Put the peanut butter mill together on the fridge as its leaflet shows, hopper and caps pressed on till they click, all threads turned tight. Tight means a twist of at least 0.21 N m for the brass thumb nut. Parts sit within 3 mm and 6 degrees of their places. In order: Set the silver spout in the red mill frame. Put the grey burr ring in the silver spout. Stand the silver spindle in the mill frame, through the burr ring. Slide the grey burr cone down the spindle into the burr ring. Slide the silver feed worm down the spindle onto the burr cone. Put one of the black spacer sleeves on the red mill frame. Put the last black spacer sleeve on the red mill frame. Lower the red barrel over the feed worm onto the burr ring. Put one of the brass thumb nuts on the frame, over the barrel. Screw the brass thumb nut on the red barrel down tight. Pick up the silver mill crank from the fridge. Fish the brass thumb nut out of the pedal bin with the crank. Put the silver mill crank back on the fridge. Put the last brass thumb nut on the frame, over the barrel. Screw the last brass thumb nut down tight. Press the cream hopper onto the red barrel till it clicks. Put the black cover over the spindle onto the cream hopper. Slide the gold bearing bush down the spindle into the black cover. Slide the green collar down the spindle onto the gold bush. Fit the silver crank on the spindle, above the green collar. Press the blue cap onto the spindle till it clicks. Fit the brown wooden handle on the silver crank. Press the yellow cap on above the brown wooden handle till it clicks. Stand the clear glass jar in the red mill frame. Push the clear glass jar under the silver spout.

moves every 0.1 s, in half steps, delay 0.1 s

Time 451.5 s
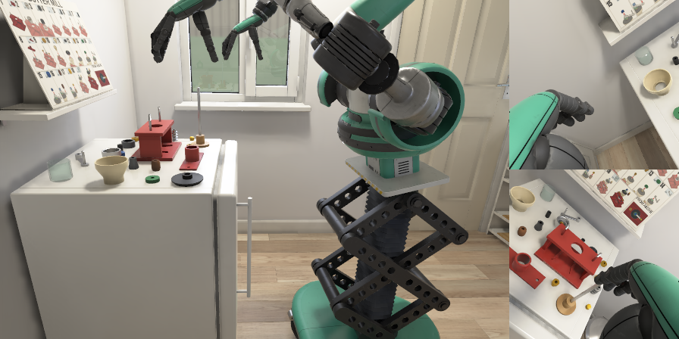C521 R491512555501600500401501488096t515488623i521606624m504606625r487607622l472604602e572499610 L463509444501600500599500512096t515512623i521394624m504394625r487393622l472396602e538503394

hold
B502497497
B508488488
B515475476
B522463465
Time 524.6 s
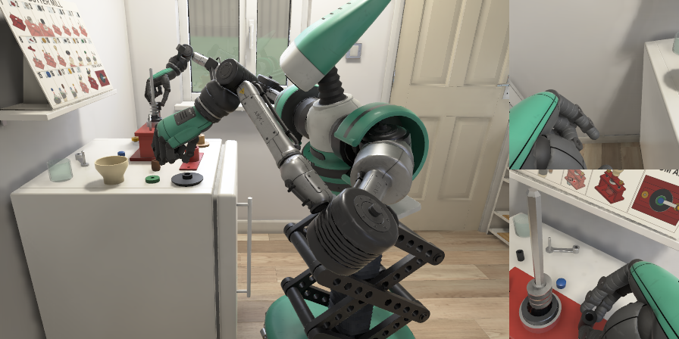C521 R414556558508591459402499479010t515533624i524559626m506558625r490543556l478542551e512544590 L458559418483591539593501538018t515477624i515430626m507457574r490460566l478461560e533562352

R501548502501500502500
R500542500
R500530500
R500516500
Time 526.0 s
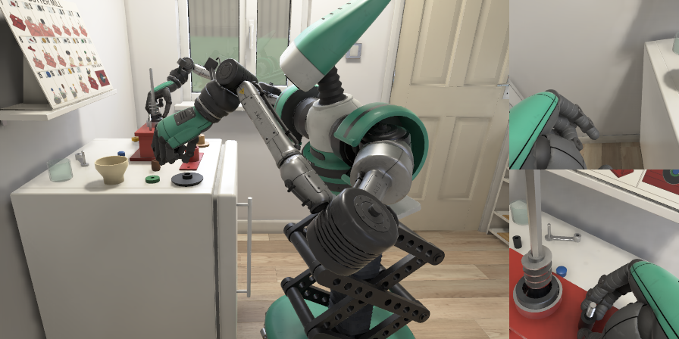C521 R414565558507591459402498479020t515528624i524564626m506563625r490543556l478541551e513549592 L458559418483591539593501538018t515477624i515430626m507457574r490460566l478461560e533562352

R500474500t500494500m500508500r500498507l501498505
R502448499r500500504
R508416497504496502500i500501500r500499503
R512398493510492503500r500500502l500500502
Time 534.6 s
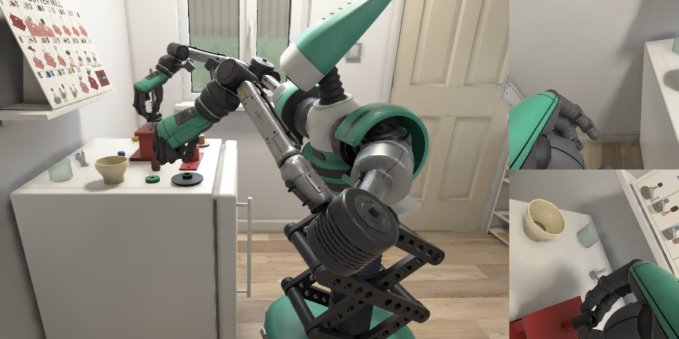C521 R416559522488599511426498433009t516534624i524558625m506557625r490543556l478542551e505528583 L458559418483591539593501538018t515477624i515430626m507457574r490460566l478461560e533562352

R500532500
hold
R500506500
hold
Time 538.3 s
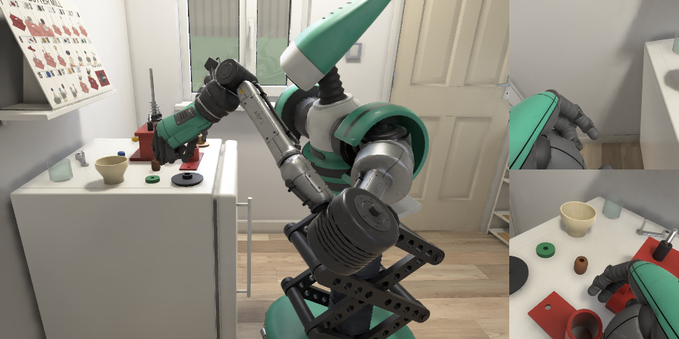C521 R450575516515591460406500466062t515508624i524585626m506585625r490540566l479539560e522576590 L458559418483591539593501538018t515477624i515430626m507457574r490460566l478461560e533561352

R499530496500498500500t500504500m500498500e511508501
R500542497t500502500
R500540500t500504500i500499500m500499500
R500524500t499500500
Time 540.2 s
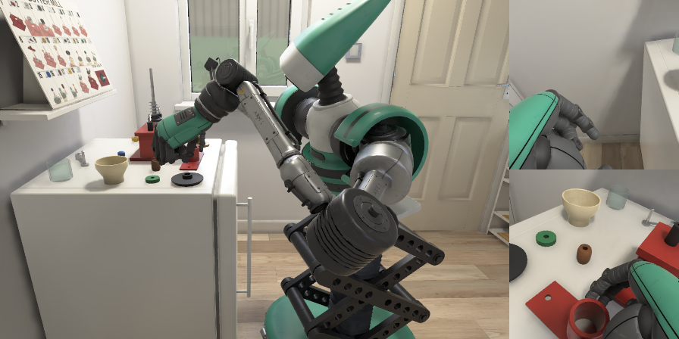C521 R450584516515591460406500465039t515519624i524574625m506574625r490540564l479539558e525580590 L458559418483591539593501538018t515477624i515430626m507457574r490460566l478461560e533562352

R498466501t502522495i499488498m499489497r500500497l501501497
R491436507r500500497
R483410514t501521495l500500498
R476394519500498500500m500489497r500500497l500500498
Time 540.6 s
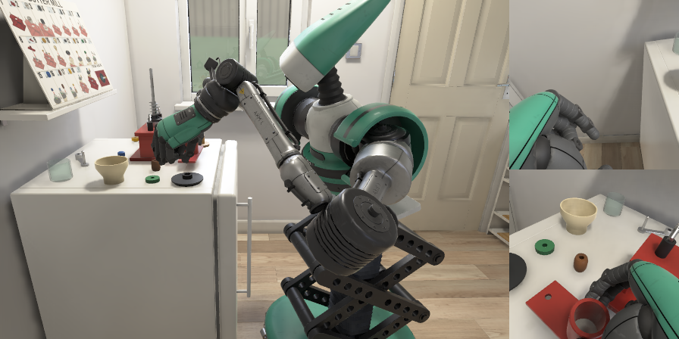C521 R448573517515591460406500465038t515520624i524573625m506573625r490540561l479540555e521573591 L458559418483591538593501538018t515477624i515430626m507457574r490460566l478461560e533562352

R473386521
R473384521500498500500r500501497l500501498
R473382521
R473384521500498500500
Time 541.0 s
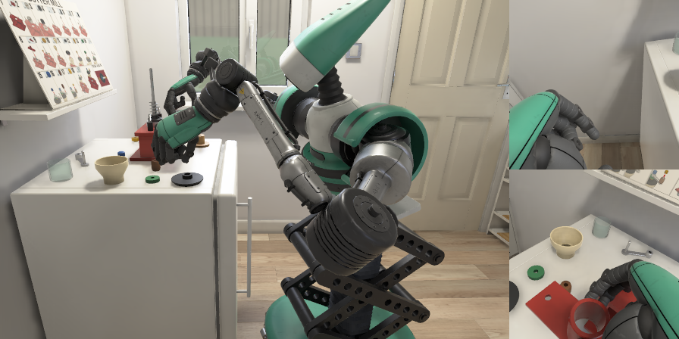C521 R443550522516591461407501464038t515520624i524573625m506573625r490541558l479541553e515553592 L458559418483591538593501538018t515477624i515430626m507457574r490460566l478461560e533562352

R472384522r499501498l500501498
R470386524
R469386525498498501500
R464390526r500502499
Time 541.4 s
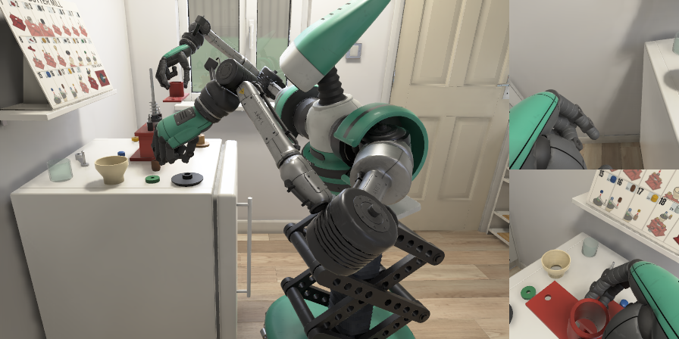C521 R436528527516591461407501463038t515520624i524573625m506573625r490541556l478542551e513531588 L458559418483591538593501538018t515477624i515430626m507457574r490460566l478461560e533562352

R456394532e474412451
R446408538500500500500
R429430546
R425458547500500500500
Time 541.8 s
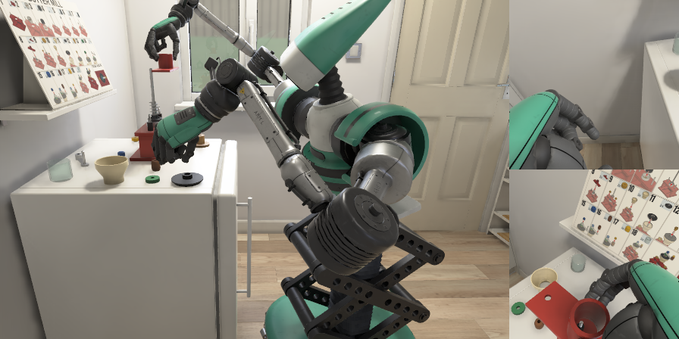C521 R426509534517591461407501462038t515520624i524573625m506573625r490543556l478542551e507514577 L458559418483591538593501538018t515477624i515430626m507457574r490460566l478461560e533561352

R430486543
R448502531498500501500
R474504518
hold
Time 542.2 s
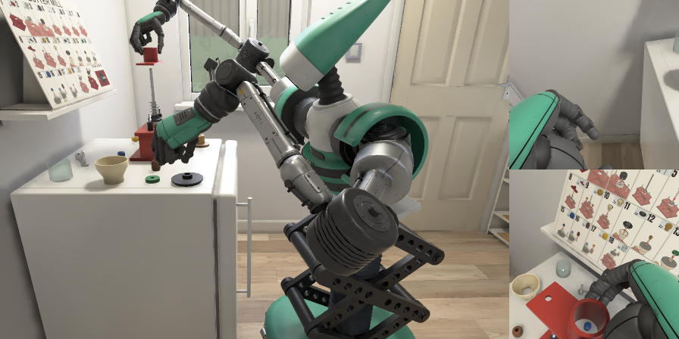C521 R415508540517590461408501461038t515520624i524573625m506573625r490543556l478542551e498511567 L458559418483591538593501538018t515477624i515430626m507457574r490460566l478461560e533561352

hold
hold
hold
hold
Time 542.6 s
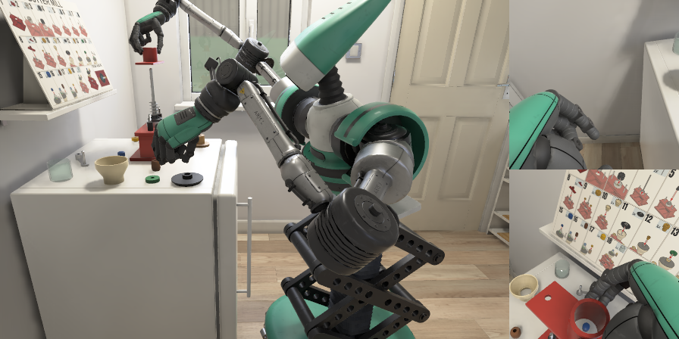C521 R415508540517590461408500462038t515520624i524573625m506573625r490543556l478542551e498511567 L458559418483591539593501538018t515477624i515430626m507457574r490460566l478461560e533561352

R501516502502502499500
R500534503502504499500
R500558503
R500570503
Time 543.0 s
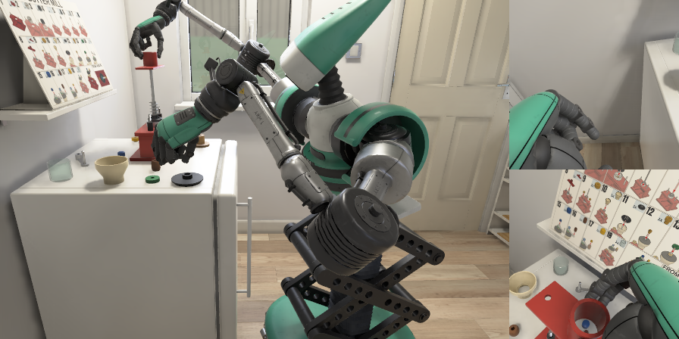C521 R415516541517591461407501463038t515520624i524573625m506573625r490543556l478542551e500514572 L458559418483591539593501538018t515477624i515430626m507457574r490460566l478461560e533561352

R501580502
R501580502
R503580500
R503576500
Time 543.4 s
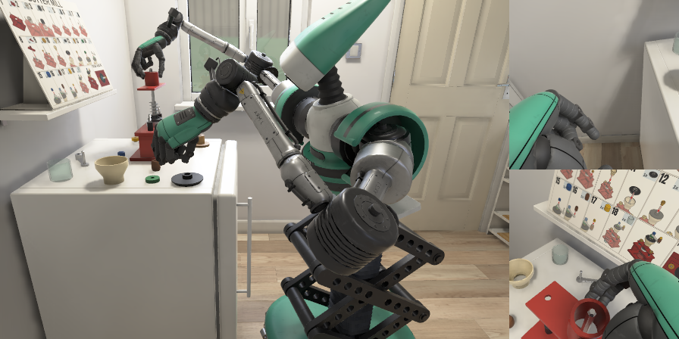C521 R415531541517591461407501463038t515520624i524573625m506573625r490543556l478542551e504523580 L458559418483591539593501538018t515477624i515430626m507457574r490460566l478461560e533561352

R501568502
R500554500t503521495
R502532499
hold
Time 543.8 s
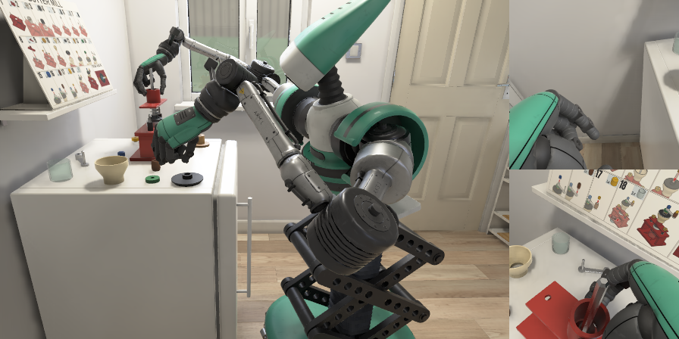C521 R415543541517591461407501463038t515520624i524573625m506573625r490543556l478542551e506530584 L458559418483591538593501538018t515477624i515430626m507457574r490460566l478461560e533561352

hold
R501496502
hold
R503500500500498503500
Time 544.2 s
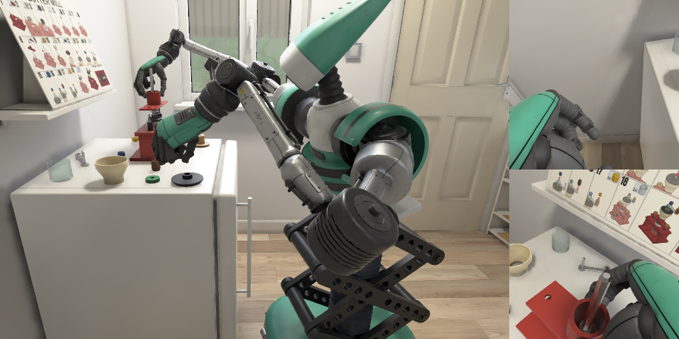C521 R415543541517591461407501463038t516520624i524573625m506573625r490543556l478542551e506530584 L458559418483591539593501538018t515477624i515430626m507457574r490460566l478461560e533561352

R506506501499496506500
R506510501499496506500
R503508500
R500506500
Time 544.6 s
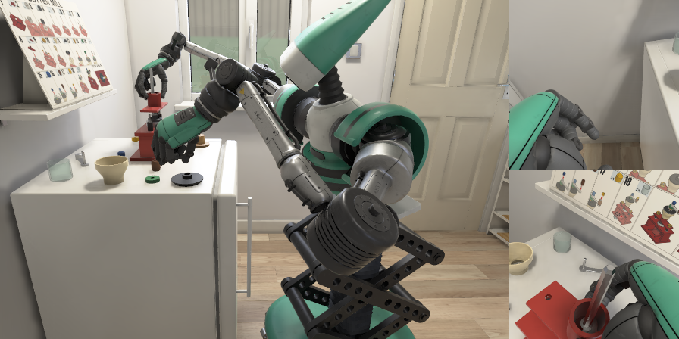C521 R416545541515591461408498461038t516520624i524573625m506573625r490543556l478542551e507532586 L458559418483591539593501538018t515477624i515430626m507457574r490460566l478461560e533561352

R499506498
R499508498
R500508500
R501508502
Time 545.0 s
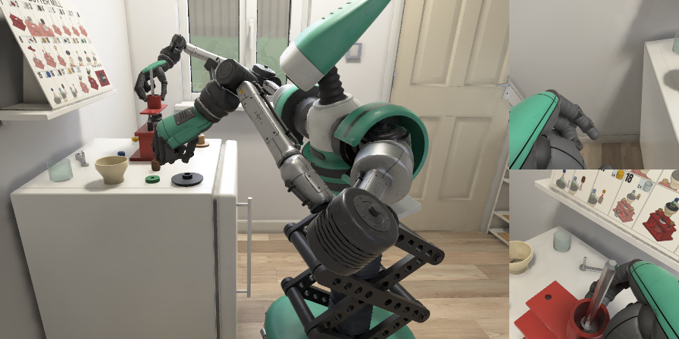C521 R415546541515591461408498461038t516520624i524573626m506573625r490543556l478542551e507533586 L458559418483591539593501538018t515477624i515430626m507457574r490460566l478461560e533561352

R501510502
R501510502
Rt500521495
hold
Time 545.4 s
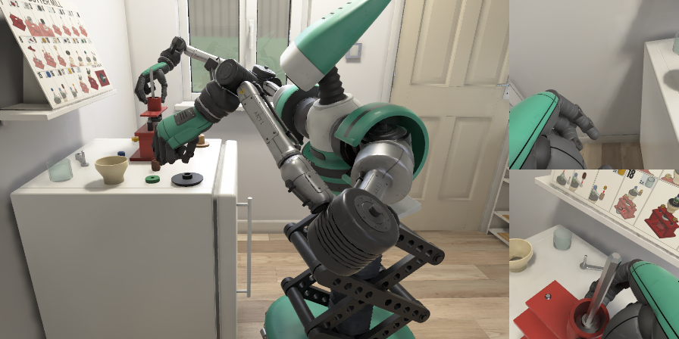C521 R415548541515591461408498461038t516520624i524573626m506573625r490543556l478542551e507534586 L458559418483591539593501538018t515477624i515430626m507457574r490460566l478461560e533562352

hold
R503496500
hold
R501502502
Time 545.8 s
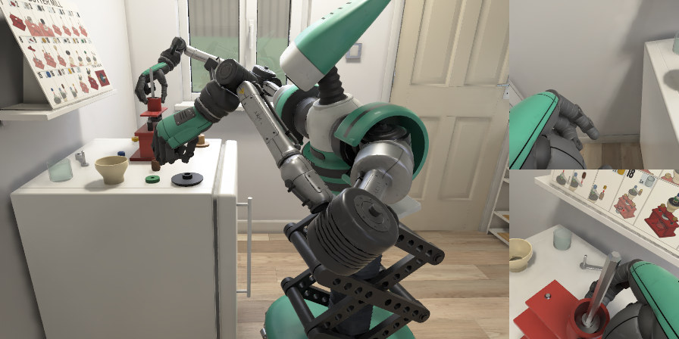C521 R415548541515591461408498461038t515520624i524573626m506573625r490543556l478542551e507534586 L458559418483591539593501538018t515477624i515430626m507457574r490460566l478461560e533561352

R500510500502500499500
R500518500504500499500
R502520499
R502516499503500500500
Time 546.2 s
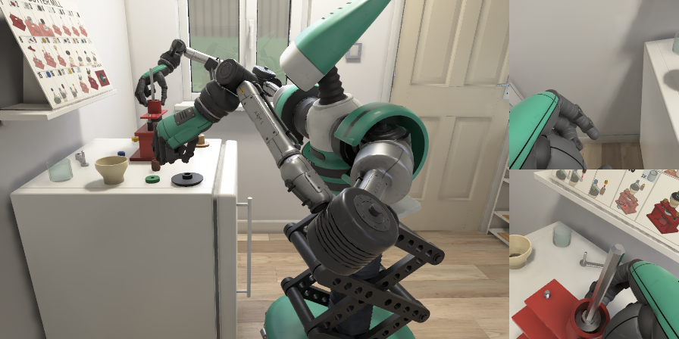C521 R415551541515591462408499461038t515520624i524573626m506573625r490543556l478542551e508535587 L458559418483591539593501538018t515477624i515430626m507457574r490460566l478461560e533561352

hold
hold
hold
R500502503
R501498502
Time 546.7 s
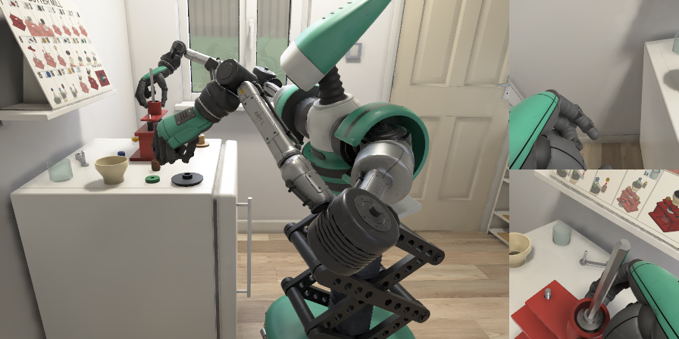C521 R415551541515592463408499461038t515520624i524573626m506573625r490543556l478542551e508535587 L458559418483591539593501538018t515477624i515430626m507457574r490460566l478461560e533561352

hold
R501498502499500498500
R501502502
R501508502
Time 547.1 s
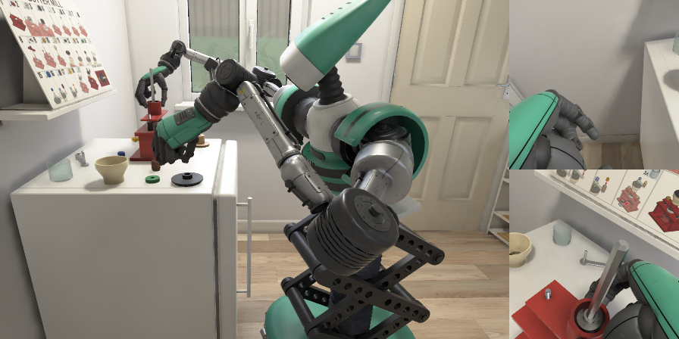C521 R415551541515591462408499461038t515520624i524573626m506573625r490543556l478542551e507535587 L458559418483591539593501538018t515477624i515430626m507457574r490460566l478461560e533561352

hold
hold
hold
R500502500
R500496500
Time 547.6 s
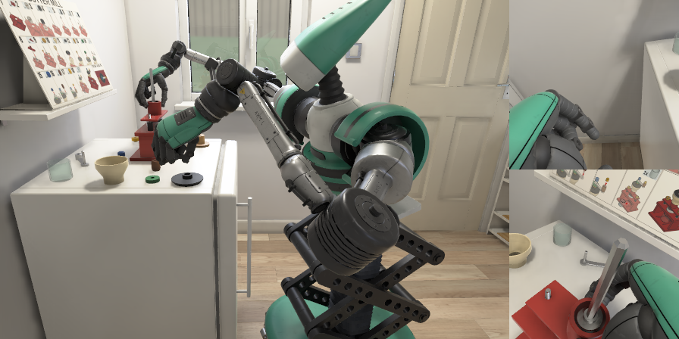C521 R415551541515591462408499461038t515520624i524573626m506573625r490543556l478542551e508535587 L458559418483591539593501538018t515477624i515430626m507457574r490460566l478461560e533561352

hold
R498498501499500498500
R500498500499500498500
hold
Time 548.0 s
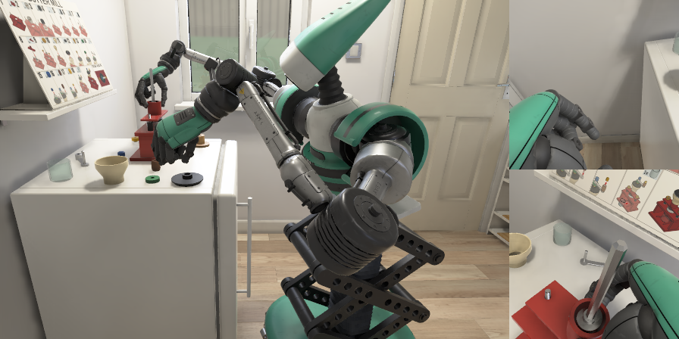C521 R415551541516591462408500461038t515520624i524573626m506573625r490543556l478542551e507534586 L458559418483591539593501538018t515477624i515430626m507457574r490460566l478461560e533561352

R503500500
R504500502
R502500503
R500502503
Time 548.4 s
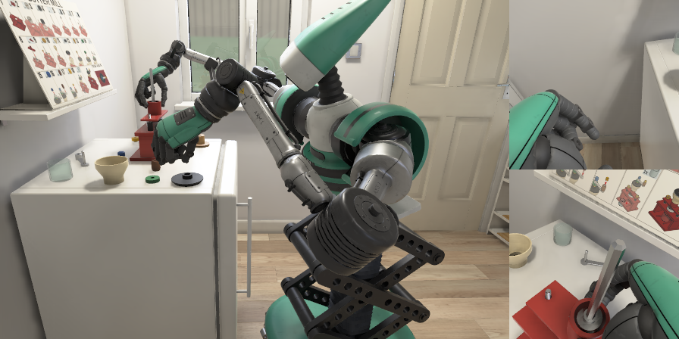C521 R415551541516591462408500461038t515520624i524573626m506573625r490543556l478542551e507534587 L458559418483591539593501538018t515477624i515430626m507457574r490460566l478461560e533561352

R500504503
R501508502
hold
hold
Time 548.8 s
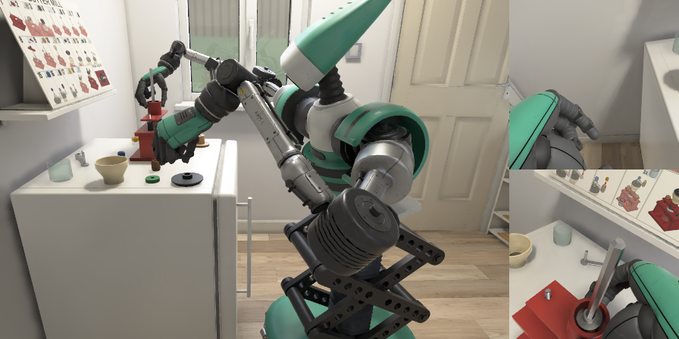C521 R415551541516591462408499461038t515520624i524573626m506573625r490543556l478542551e507535587 L458559418483591539593501538018t515477624i515430626m507457574r490460566l478461560e533561352

hold
R501502502
R501498502
R500498500
R500502500
R500506500
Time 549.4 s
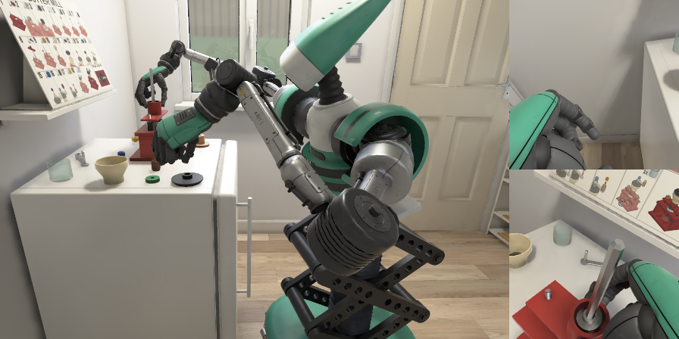C521 R415551541516591462408500461038t515520624i524573626m506573625r490543556l478542551e507534586 L458559418483591539593501538018t515477624i515430626m507457574r490460566l478461560e533561352

R500512500
hold
hold
hold
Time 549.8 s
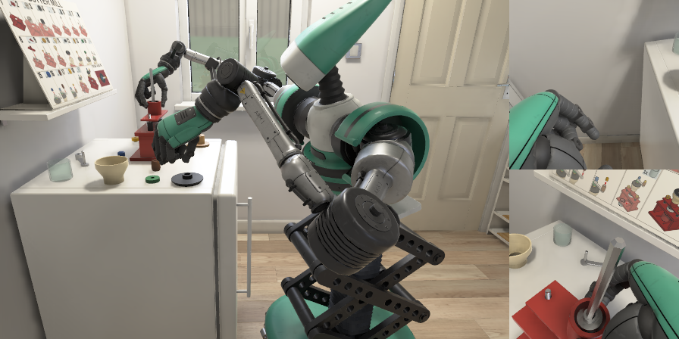C521 R415552541515591462408499461038t515520624i524573625m506573625r490543556l478542551e507534587 L458559418483591539593501538018t515477624i515430626m507457574r490460566l478461560e533561352

R500504500
R501498502
R500496500
R500492500
hold
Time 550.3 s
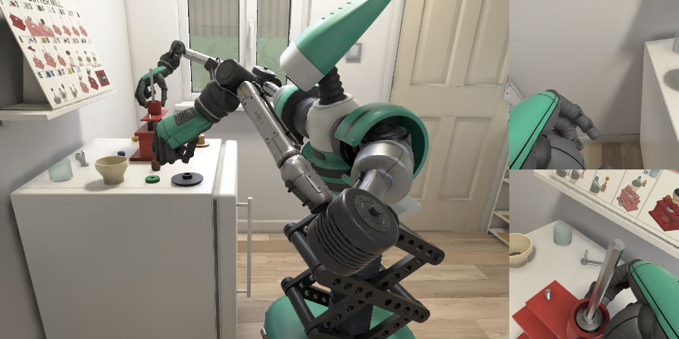C521 R415551540516591462408500461038t515520624i524573626m506573625r490543556l478542551e507534586 L458559418483591539593501538018t515477624i515430626m507457574r490460566l478461560e533562352

hold
hold
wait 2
Ri498488497m501490497
hold
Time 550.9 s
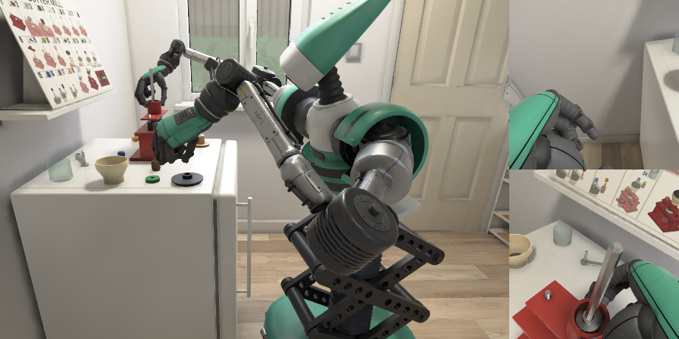C521 R415551541516591462408500461038t515520624i524573625m507573625r490543556l478542551e507534586 L458559418483591539593501538018t515477624i515430626m507457574r490460566l478461560e533561352

R502496499
hold
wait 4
R500498500
hold
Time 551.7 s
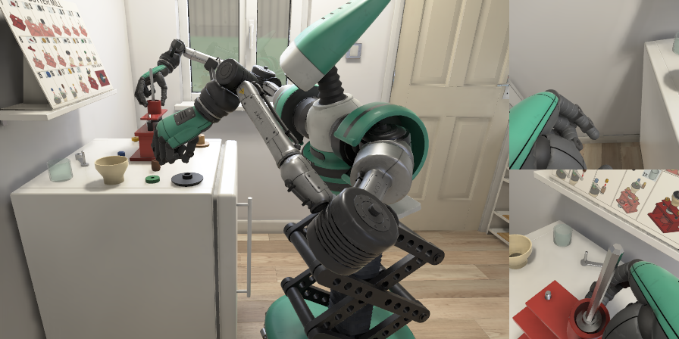C521 R415550540516591462408500461038t515520624i524573625m507573625r490543556l478542551e507534586 L458559418483591539593501538018t515477624i515430626m507457574r490460566l478461560e533561352

R500500500
R502502499
R502504499
R502504499
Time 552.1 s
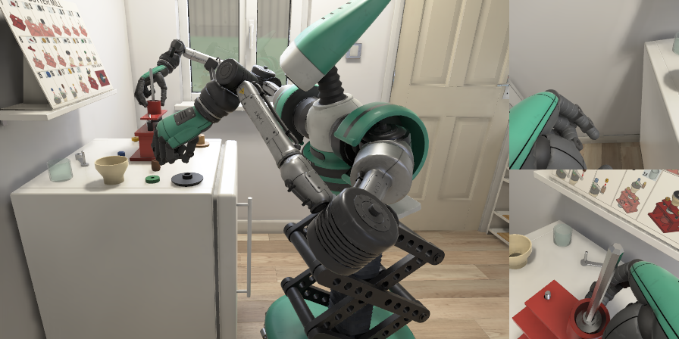C521 R415551540516591462408500461038t515520624i524573625m507573625r490543556l478542551e507534586 L458559418483591539593501538018t515477624i515430626m507457574r490460566l478461560e533561352

R501506502
R501506502
R500506500
R502506499
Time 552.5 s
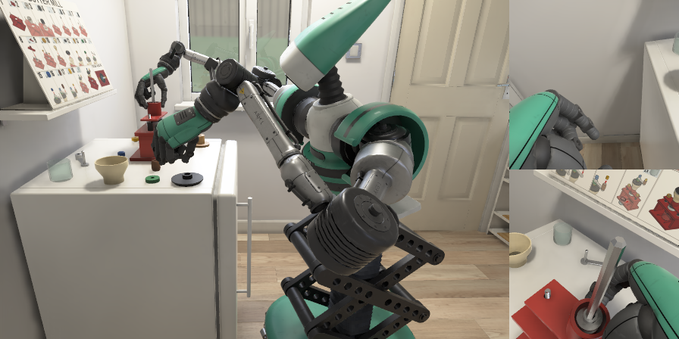C521 R415552540516591462408500461038t515520624i524573625m507573625r490543556l478542551e507534587 L458559418483591539593501538018t515477624i515430626m507457574r490460566l478461560e533561352

hold
hold
hold
R500502500
R500498500
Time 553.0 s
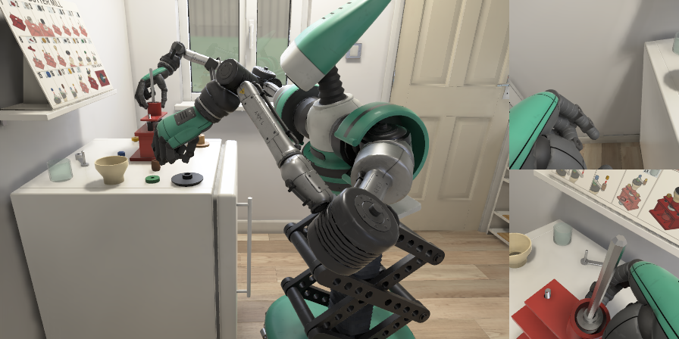C521 R415552540516591462408500461038t515519624i523573625m507573625r490543556l478542551e507535587 L458559418483591539593501538018t515477624i515430626m507457574r490460566l478461560e533561352

Rt503522495m499490498
R500498500500502500500
hold
R500500500500502500500
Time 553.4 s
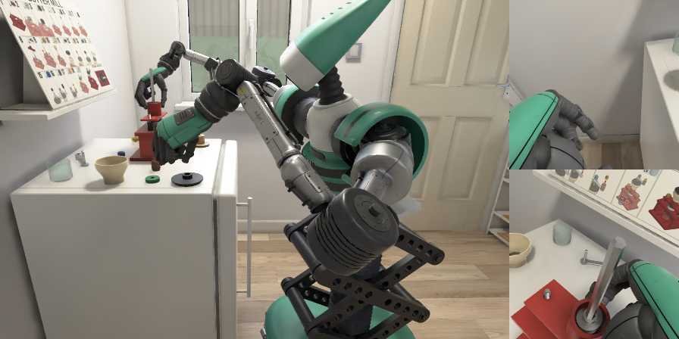C521 R415552540516591462407500462038t515519624i523573625m507573625r490543556l478542551e507535587 L458559418483591539593501538018t515477624i515430626m507457574r490460566l478461560e533561352

hold
hold
R501500502
hold
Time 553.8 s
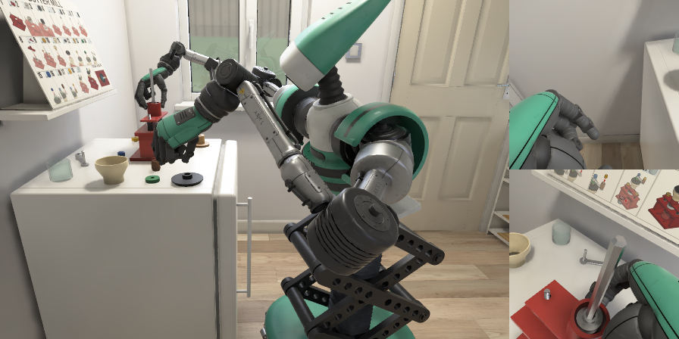C521 R415552540516591462407500462038t515519624i523573625m506573625r490543556l478542551e507535587 L458559418483591539593501538018t515477624i515430626m507457574r490460566l478461560e533561352

R500502500
R500502500
hold
hold
R500502500t501511498i499494499m500495499
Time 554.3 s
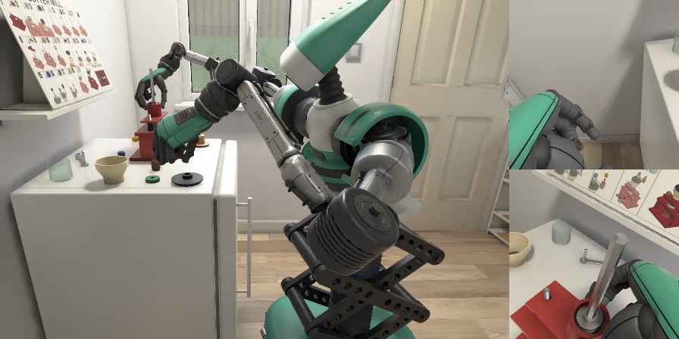C521 R415553540515591462407500462040t515518624i524573625m507573626r490543556l478542551e507535587 L458559418483591539593501538018t515477624i515430626m507457574r490460566l478461560e533561352

Rt499500500i500499500m500499500
Rt500499500i500501500m500501500
Rt500499500i500502500m500502500
Rt500499500i500502500m500502500
Rt500498500i500503500m500503500
Rt500493500i500507500m500508500r500498504l500499503
R502494499t500494500m500507500
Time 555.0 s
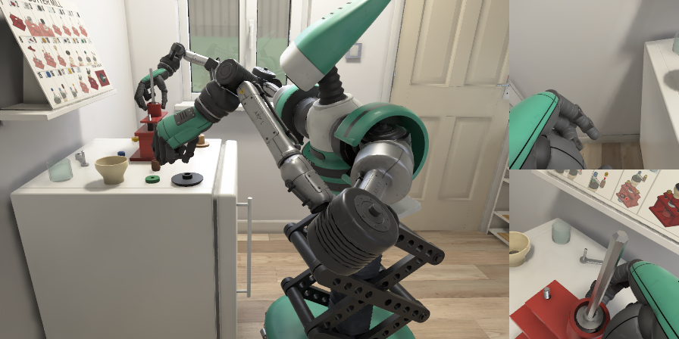C521 R415553540516591462407500463045t515516624i524576625m507576626r490543556l478542551e507535587 L458559418483591539593501538018t515477624i515430626m507457574r490460566l478461560e533561352

R502476499t500496500r500498507l501498506
R501460502l500499504
R497456510503500500500r500500503l500500503
R493466523507500502500r500500502l500500502
